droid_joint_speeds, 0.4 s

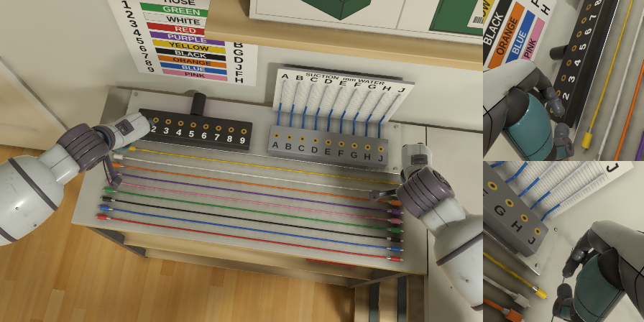R joints 136 55 -105 96 56 -68 43, 874 -383 83, 0 -34 -94, 100 0 0, 3, tips 24 41 133, 27 75 135, 9 54 93. L joints 135 59 -105 95 73 -47 2, 872 363 64, 19 28 -94, -81 58 1, 4, tips 24 -41 133, 27 -76 135, 8 -54 93. Torso joints 290. Base. Camera 478 -9 1094, 34 6 -94, 16 -99 -1

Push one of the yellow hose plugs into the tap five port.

[0.00, 0.00, 0.00, 0.00, 0.00, 0.00, 0.00, 0.97, 0.000, 0.000, 0.000, 0.000, 0.000, 0.000, 0.000, 0.000, 0.000, -0.10, 0.02, -0.01, 0.08, -0.22, 0.07, 0.16, 0.97, 0.000, 0.000, 0.000, 0.000, 0.000, 0.000, 0.000, 0.000, 0.000, 0.000, 0.000, 0.000, 0.000]
